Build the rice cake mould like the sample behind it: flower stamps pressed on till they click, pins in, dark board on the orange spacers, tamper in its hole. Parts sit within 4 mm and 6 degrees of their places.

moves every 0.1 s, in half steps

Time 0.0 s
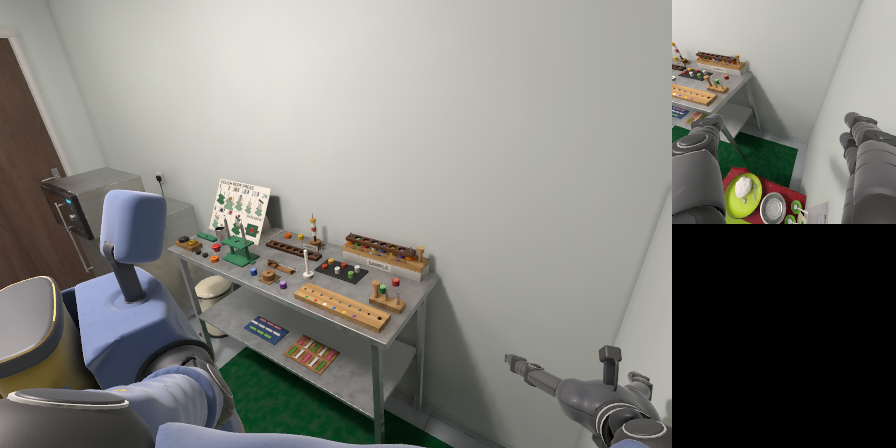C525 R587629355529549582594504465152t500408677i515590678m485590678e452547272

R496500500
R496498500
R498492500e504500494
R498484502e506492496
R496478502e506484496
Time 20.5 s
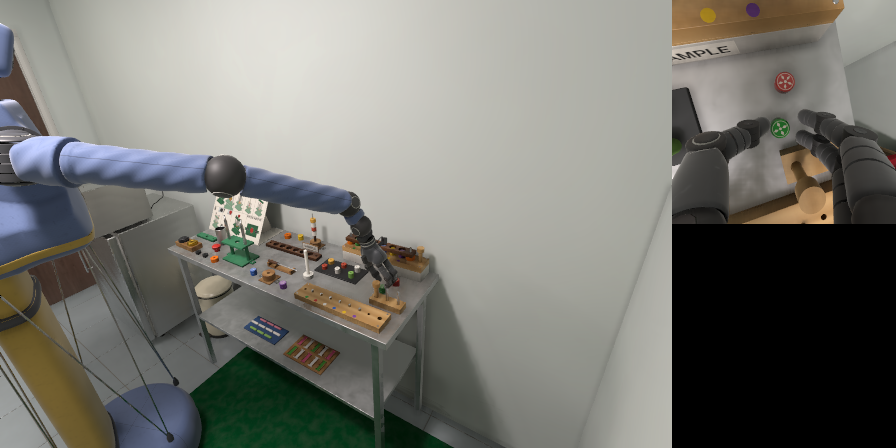C525 R526700534530595506560486421031t500472677i515525678m485525678e412572486

R502536500t500506499i500495499m500495499
R504524498t500501500i500496500m500496500
R504512500t500504500i500497500m500497500
Rt500505499i500496499m500495499
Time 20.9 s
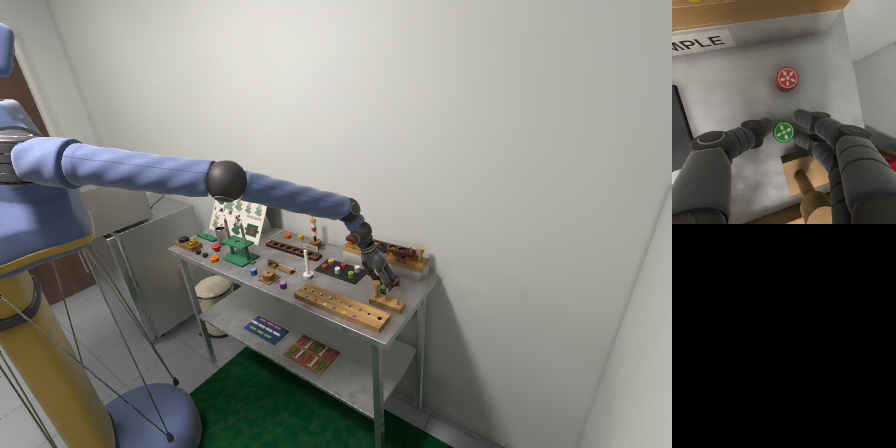C525 R526704534530595507560486421023t500476676i515520678m485522678e411575487

Rt500508497i500496498m500493497
hold
Rt500508498i500496499m500492498
Ri500498500m500491498
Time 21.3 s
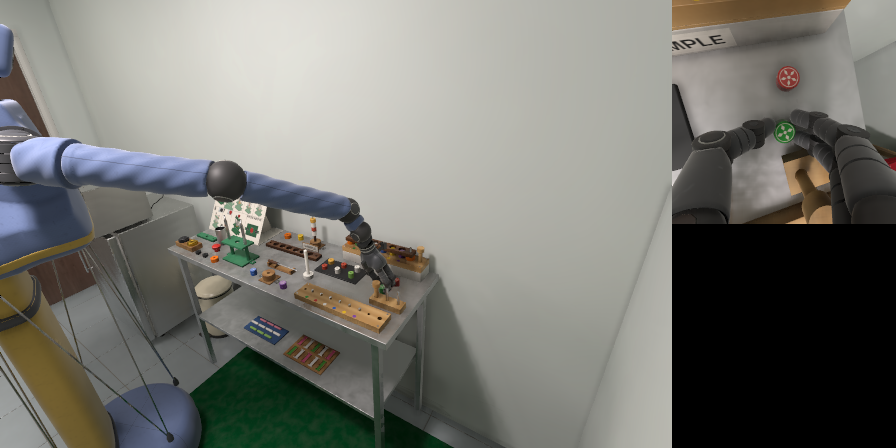C525 R526704534530595507560486421019t500478675i515516676m485523678e411576488

R506508500t500506499
Rt500506498
hold
hold
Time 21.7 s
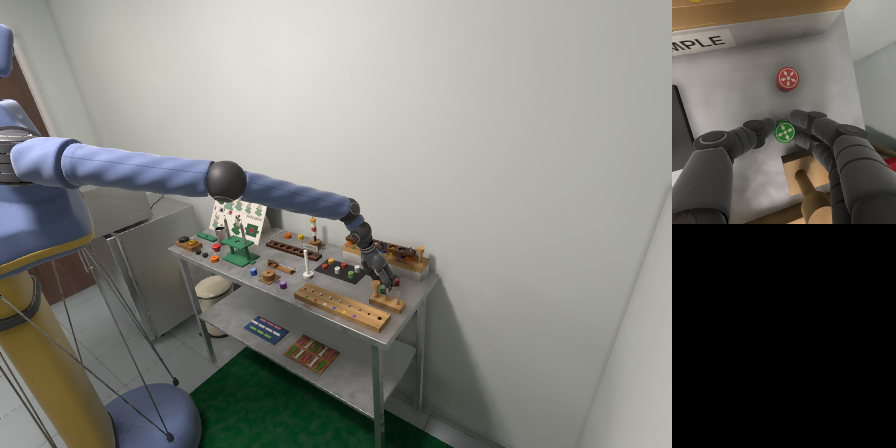C525 R526704534530595506560486421018t500478676i515515676m485523678e411576488

R504486500
R504460500
R504430498t500507498i500499500m500489497
R494416498
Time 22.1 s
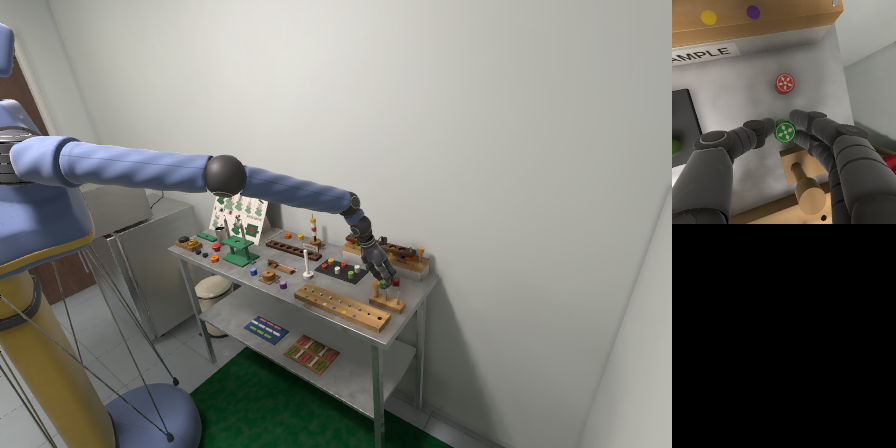C525 R527696534531595506560486421018t500478676i515515676m485523678e412569483

R468420500500504502500
R436440501500508502500
R412470501500510502500
R402496498502510502500
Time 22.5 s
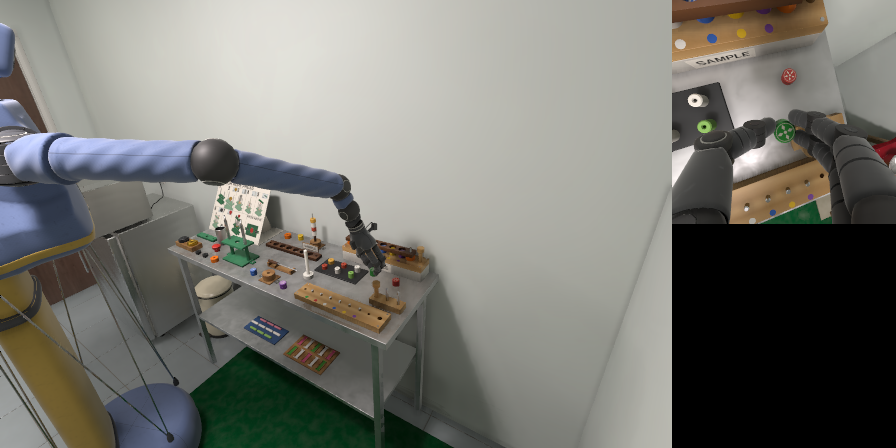C525 R515682534532595505556485418018t500478676i515514676m485523678e413555466

R398510498502510502500
R398514498500512504500
R400516500500512504500
R400518500500512504500
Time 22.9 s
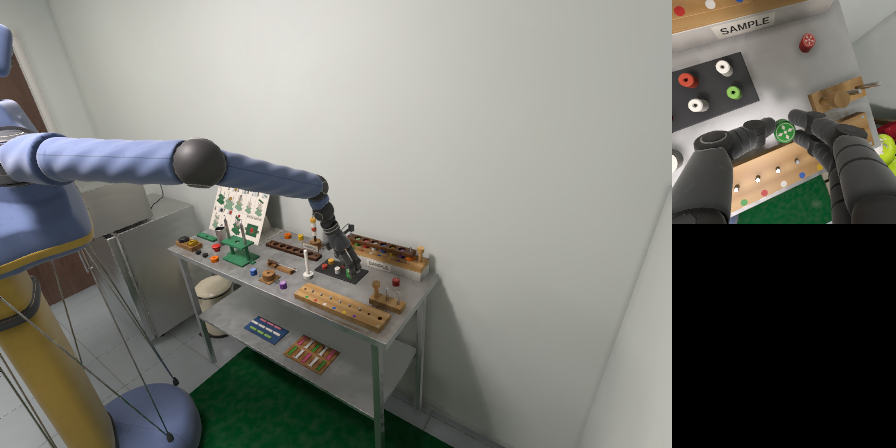C525 R493682533532595503549486414018t500478676i515514676m485523678e411553452

R398516498500512504500
R398512498500510504500
R398514498500510502500e491490467
R404520497500512502500
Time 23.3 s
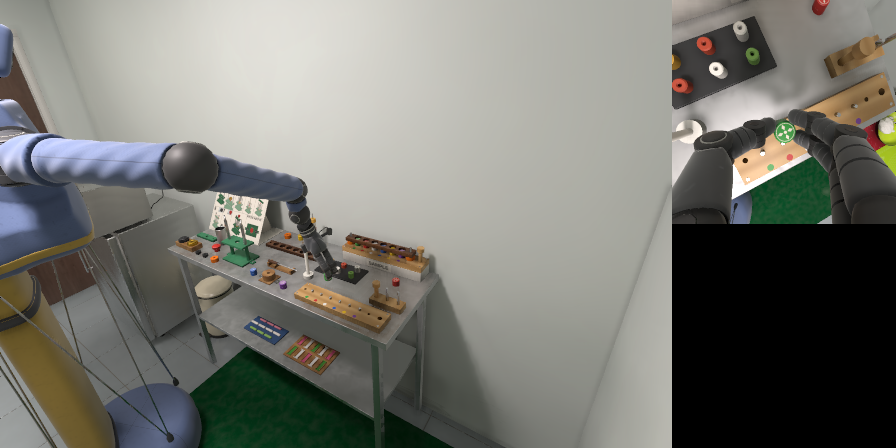C525 R471683533532595500543486411018t500478676i515514676m485523678e408552443

R426532500500510502500
R452544500
R474542500500502502500
R486532499500502504500
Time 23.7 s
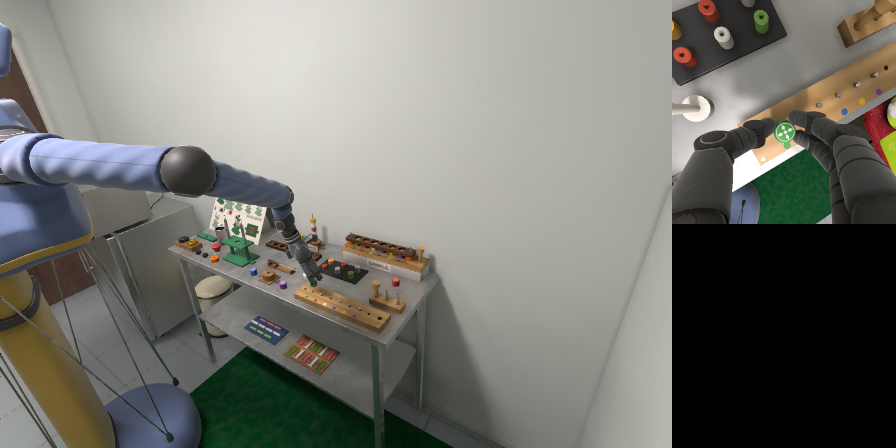C525 R459690533532595499539486409018t500478676i515514676m485523678e408555442

R494522500
R498516500
R502512498
hold
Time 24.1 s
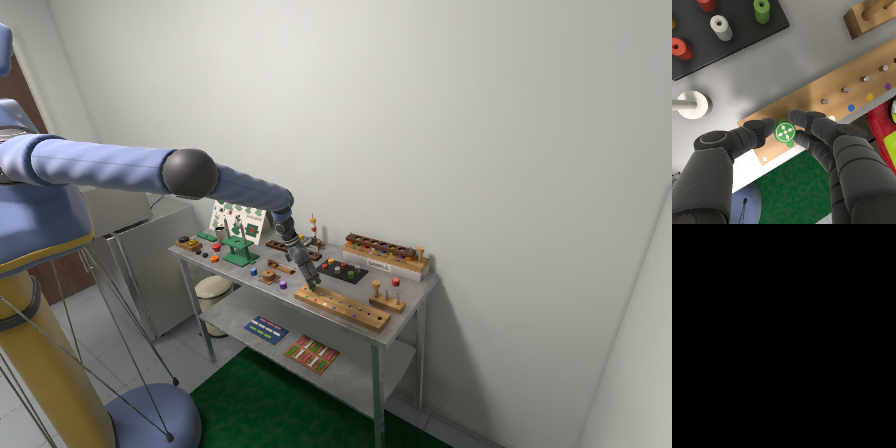C525 R458692532531595499538486409018t500478676i515514676m485523678e408556443

R502508500
R502506500
hold
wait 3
R502502500
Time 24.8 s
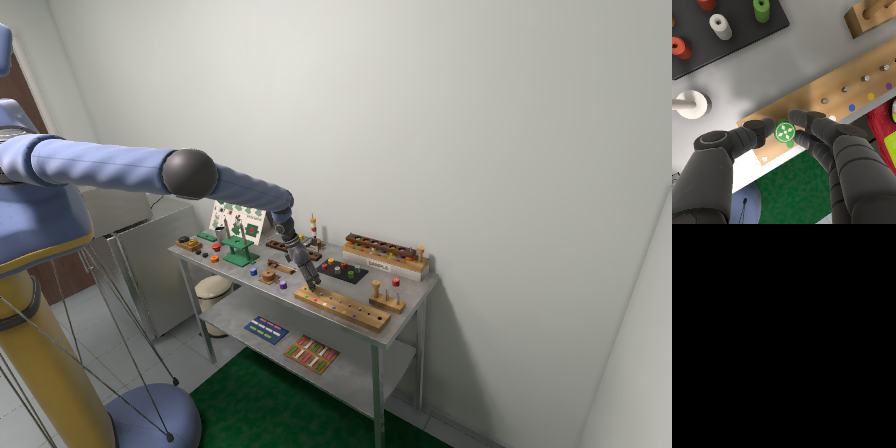C525 R458693532531595499538486409018t500478676i515514676m485523678e408556443

hold
hold
hold
R504506500500498500500
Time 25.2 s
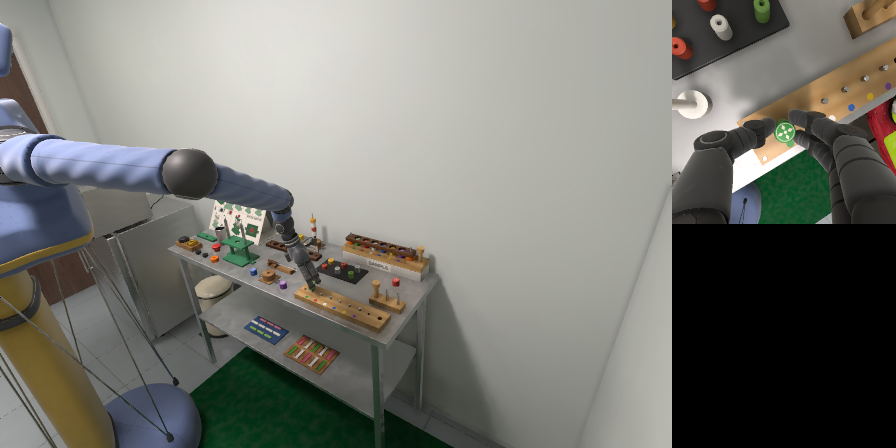C525 R457692532531595499538486409018t500478676i515514676m485523678e408556443

R504508502500496500500
R504512502500496500500
R502514502500496500500
R502514500
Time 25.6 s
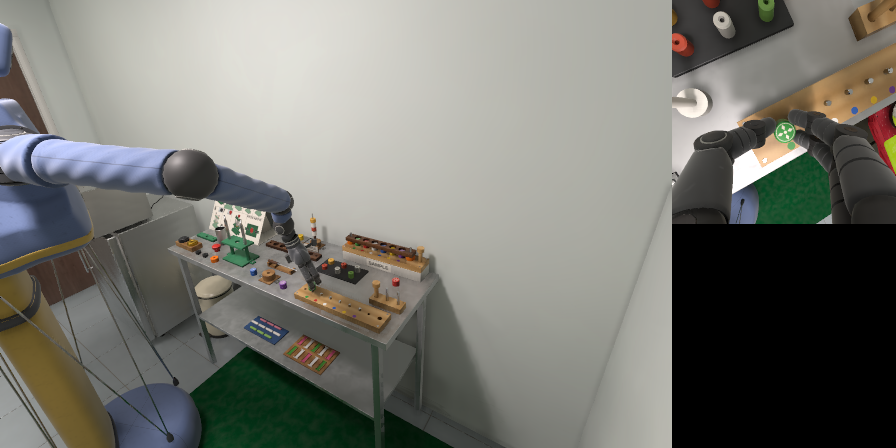C525 R457694533531595500541486410018t500478676i515514676m485523678e408557443

R504514498
R504516498
R502516498
R502512500
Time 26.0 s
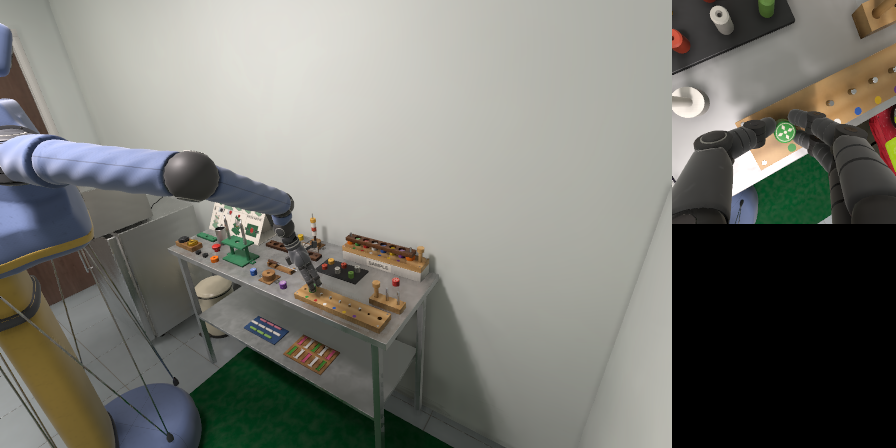C525 R458696533531595500541486410018t500478676i515514676m485523678e408558444

hold
Rt500506498m500488496
hold
R502506498t500508497i500498499m500487495
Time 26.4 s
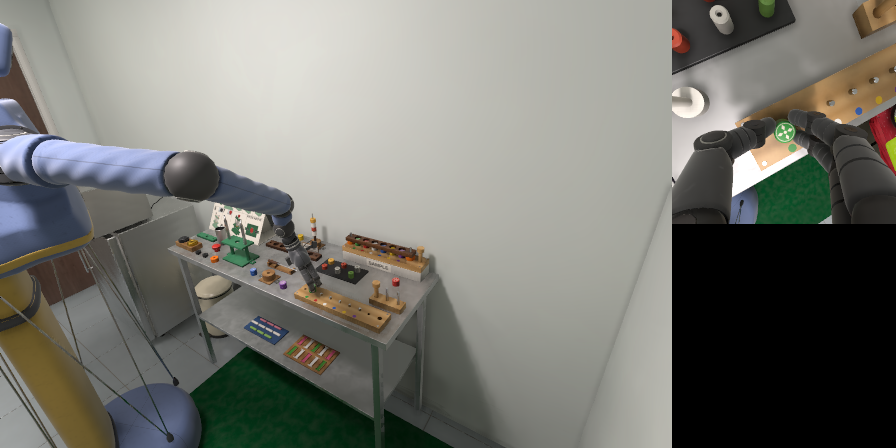C525 R458696533531595500541486410018t500478676i515514676m485523678e408558444

R502514500t500515494i500493497m500482493
R502522500t500518493i500491496m500479492
R502526502t500519493i500492497m500478492
R502530500t500519492i500494498m500476491
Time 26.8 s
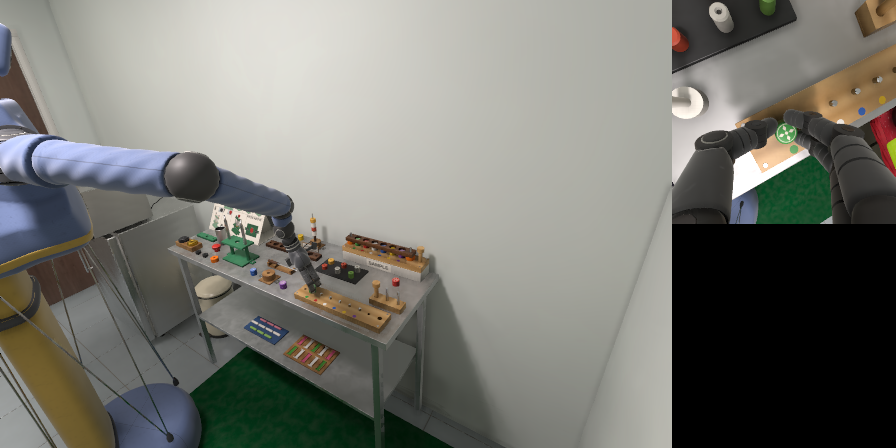C525 R457698533531595500541486410013t500481675i515509674m485524678e408559445

R502538500t500520491m500479493
R502544500t500519492
R502542498t500519492i500493498m500476494
Rt500522490i500490496m500472491
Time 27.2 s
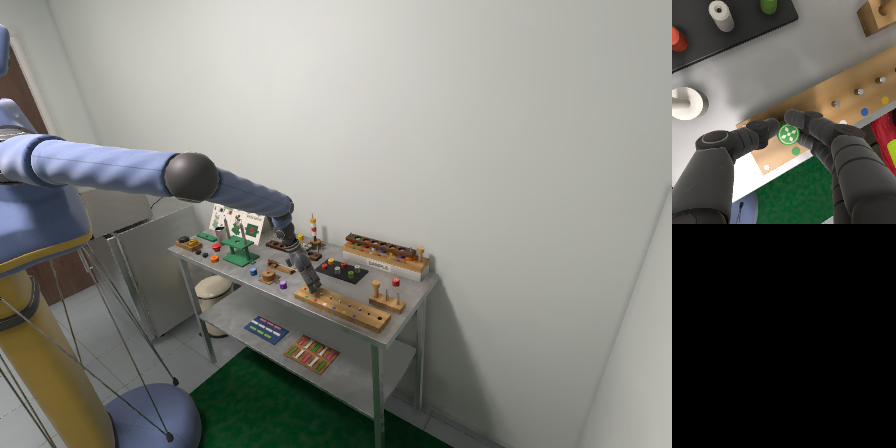C525 R457699534531595499541486410011t500484673i515510674m485526677e409560446

Rt500524488i500487495m500470490
Rm500469490
Rt500522490i500489496m500470491
R502526494t500516493i500494498m500474493
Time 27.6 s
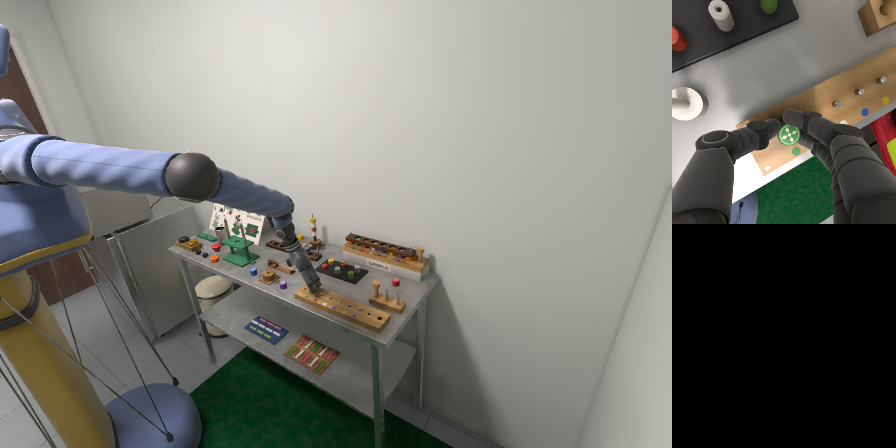C525 R457699534531595499541485410010t500485673i515508673m485527677e409560447

R503516492t500511496i500498500m500479495
R503508492t500507498i500501501m500482496
R503500492t500506499i500503501m500484497
R503498492t500505499i500504501m500486497
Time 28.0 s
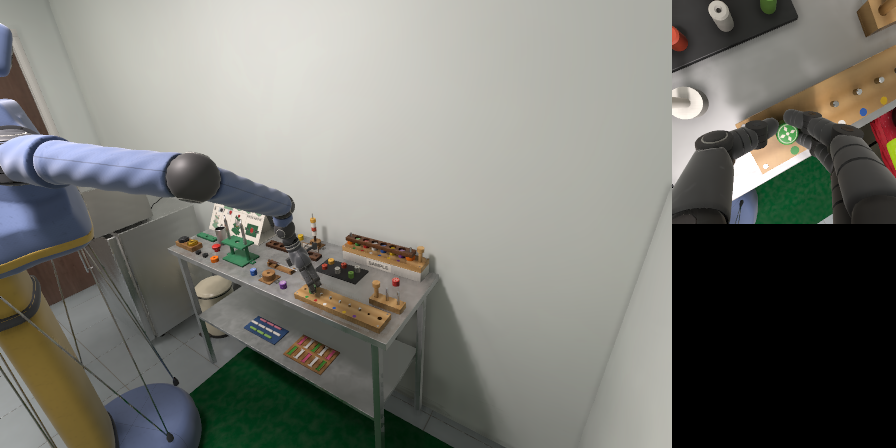C525 R458698534531595499541486410013t500481675i515509674m485525678e409559445

R502496494t500505499i500505502m500488498
R502496496t500505498m500491498
R504496498t500506498i500503501m500493498
Rt500506498i500503501m500493498
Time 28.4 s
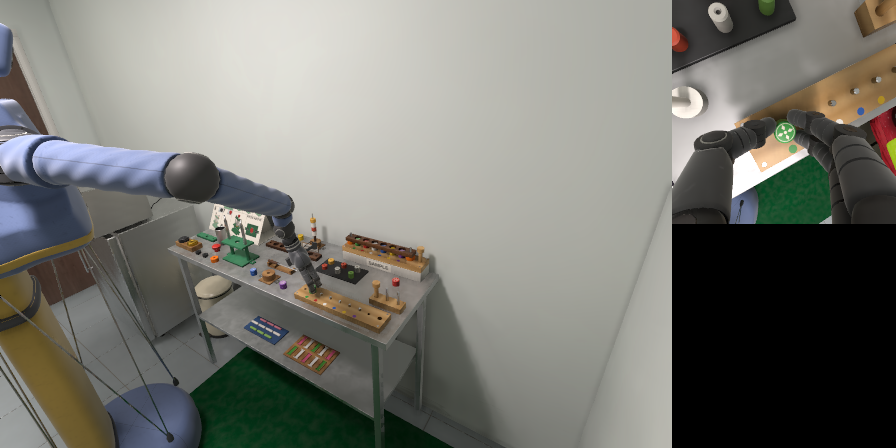C525 R458697533531595500541486410017t500478676i515513676m485524679e408559444

Rt500506498
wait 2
R502498500t500505498m500495498
R504494500t500502499m500499499
R510478501500500498500t500499500m500501500e499478488
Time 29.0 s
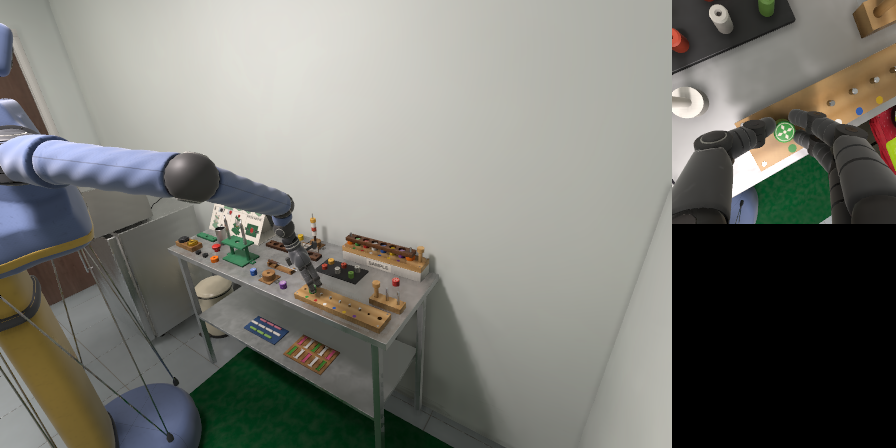C525 R458696533531595500541486410019t500478677i515515676m485524679e408558443

R520462502e499470486
R544456505502496494500t500497500i500505500m500503500e499468488
R572464508503494490500t500491500i500513501m500507500e498480494
R592484509503492488500i500513501e500492500
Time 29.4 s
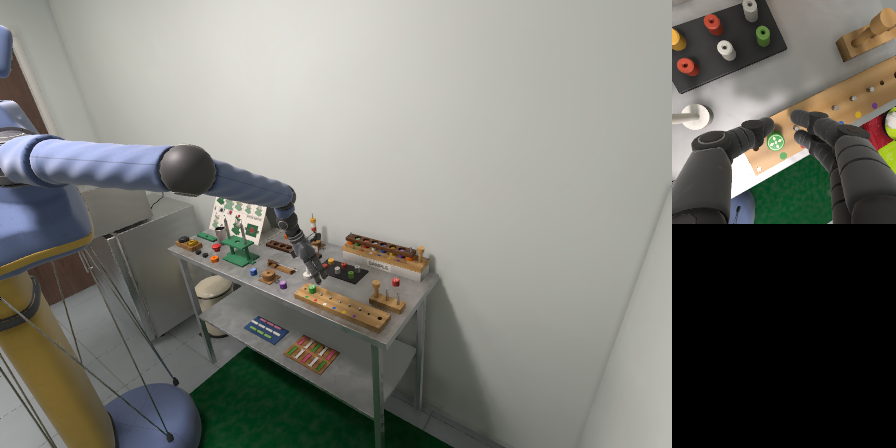C525 R466687534535594502542486411026t500474676i515520677m485526679e408554442

R603498512503492486500i500510501m500504499e503496512
R603512512503492484500
R605510512503492482500
R606508510505492482500
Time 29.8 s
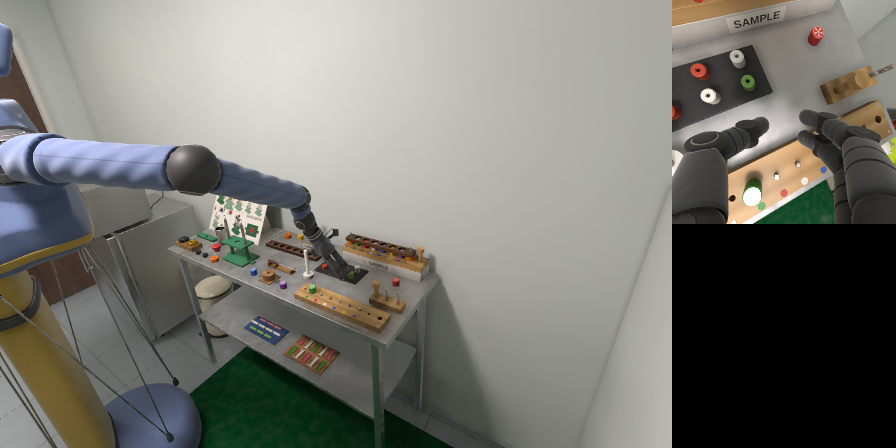C525 R487686537544590506546483413038t500469676i515529678m485530678e409555447

R607508512505492482500
R606510510505492482500
R606510510504492480500
R607508512504490480500
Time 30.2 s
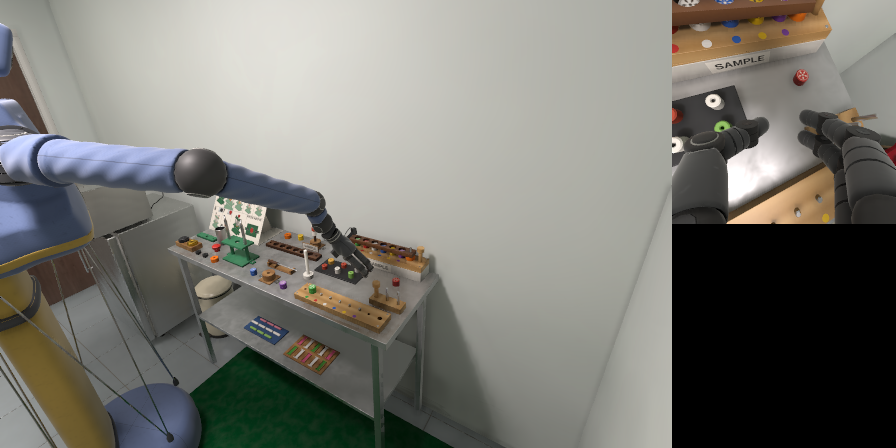C525 R509687540554584511548480415038t500469676i515529678m485530678e410559453

R605510512505490482500
R601514512505490482500
R594520509506492480500
R576528508503494484500
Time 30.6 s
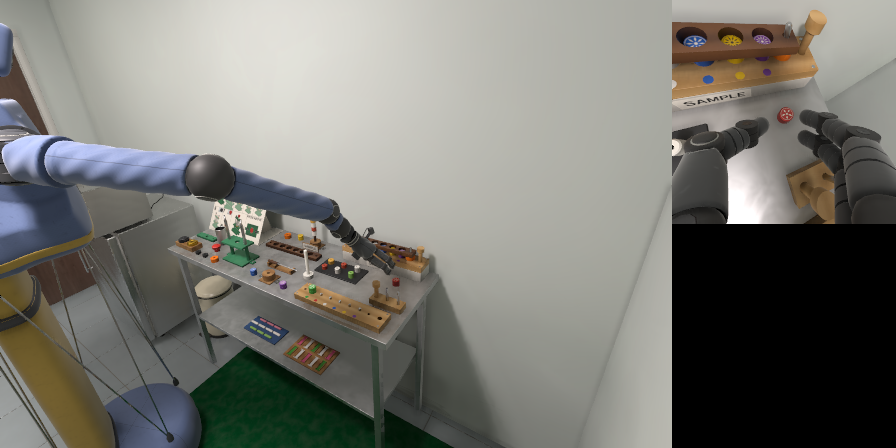C525 R530688543562577517551477417038t500469676i515529678m485530678e411565462

R558532504503496490500
R536532505
R522528502
R512520501500500496500
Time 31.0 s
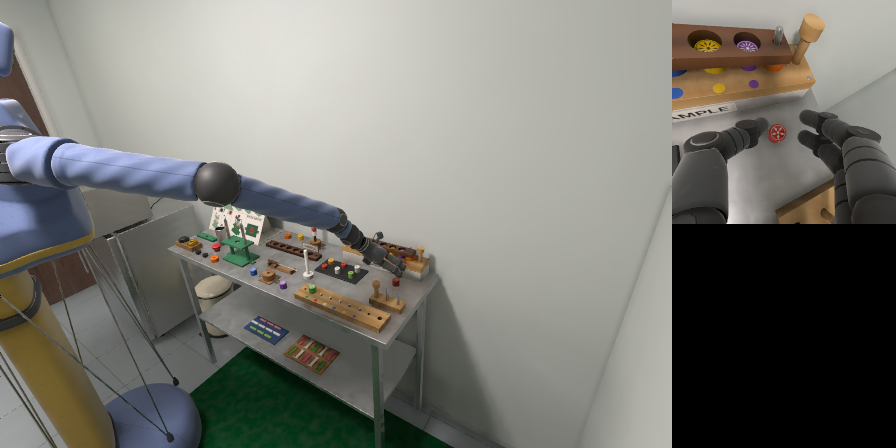C525 R539693543564574519552476418038t500469676i515529678m485530678e411572469

R508514501
R506512500
R506510500
hold
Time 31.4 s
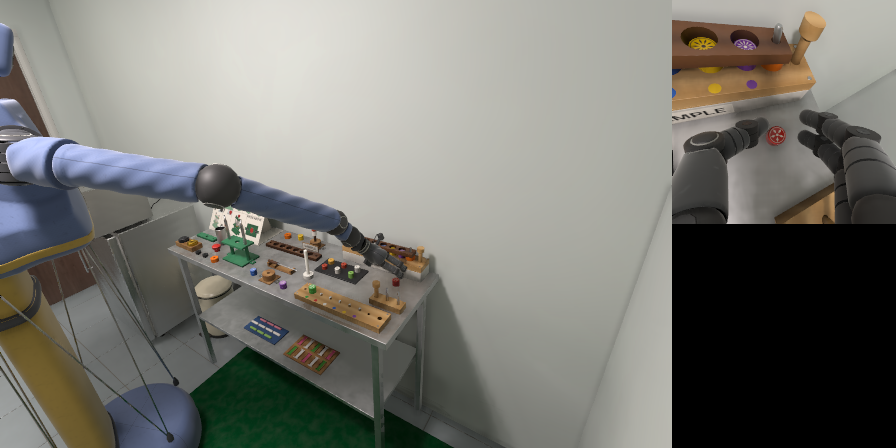C525 R540694543566573519551475418038t500469676i515529678m485530678e411573471

hold
hold
R504508500
R504510500
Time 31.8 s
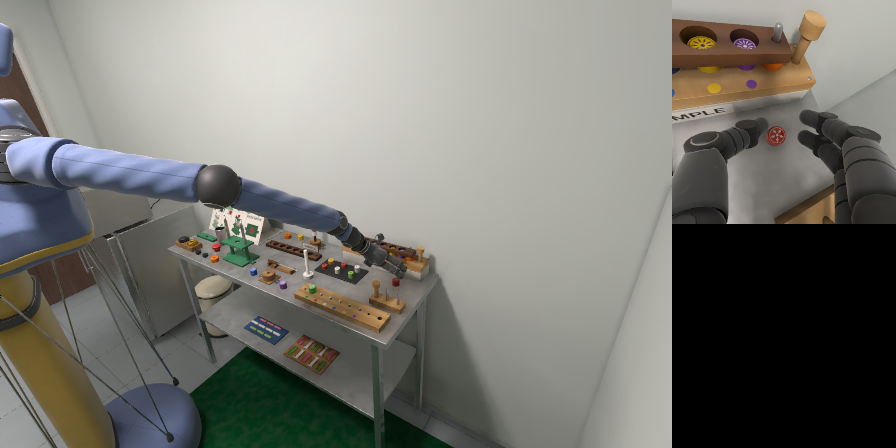C525 R540695544566573519552475418038t500469676i515529678m485530678e411574471

R502524502
R502538502500498500500t500504500i500497500m500496500
R502544502t500511500i500489500m500488500
R504538498t500502500i500499500m500498500
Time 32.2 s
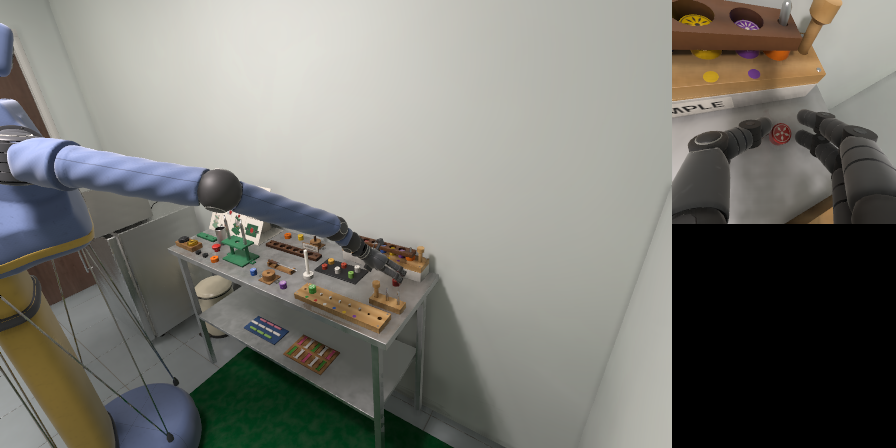C525 R540701544565573520552475418026t500475676i515524678m485524678e410578474

R504528498t500501500i500499500m500498500
R504518500t500500501i500496500m500495500
R502512500t500500501i500496500m500495500
Rt500499500i500496500m500495500
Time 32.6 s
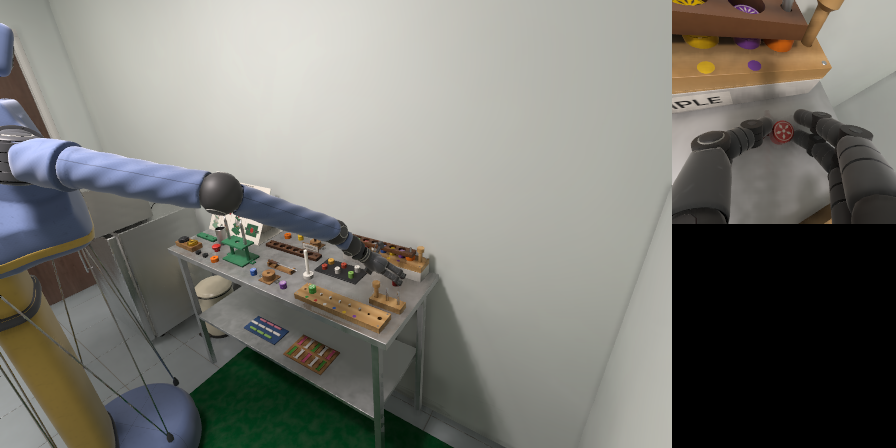C525 R540704544566573520552475418025t500474677i515522678m485522678e410580475

Rt500503499i500501500m500499500
Rt500507498i500498500m500497499
Rt500511497i500496499m500495498
Rt500510497i500495498m500493497
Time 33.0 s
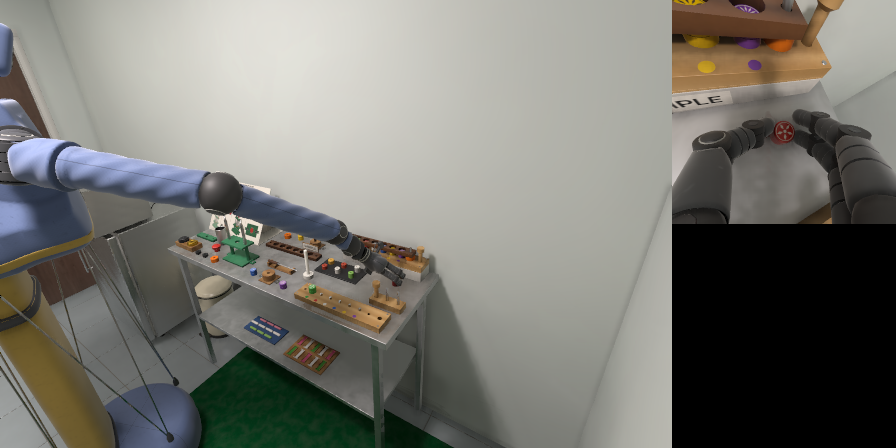C525 R540704544566573520552475418021t500477676i515519677m485523679e410580475

Ri500495498m500491497
R504508500i500497499m500489497
hold
hold
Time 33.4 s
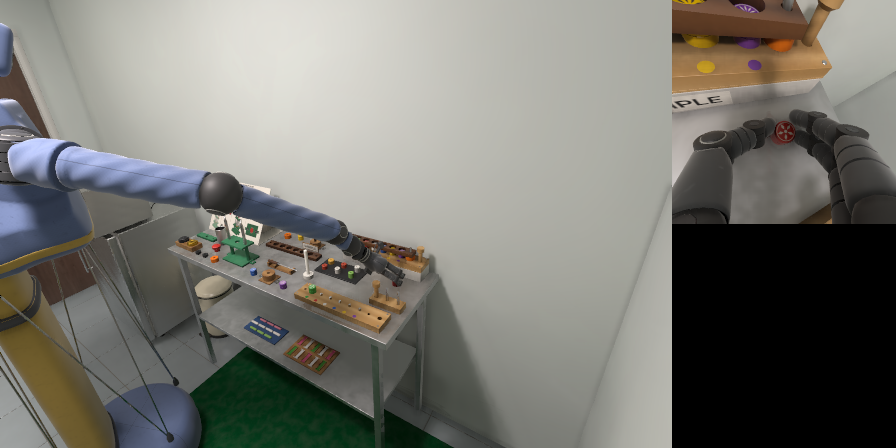C525 R540704544566573520552475418018t500478676i515515676m485523678e410580475

R494484498502502502500
R480460494502506502500
R459438489500512500500
R437436485500516500500e504420420
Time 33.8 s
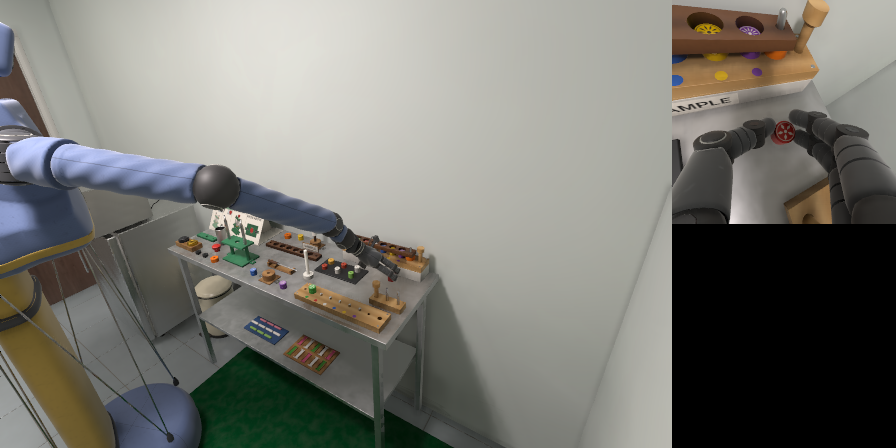C525 R533694542567573516547475415018t500478676i515515676m485523679e411573467

R419448482500522502500
R409470481500526502500
R401488480500530502500
R397496480500532502500
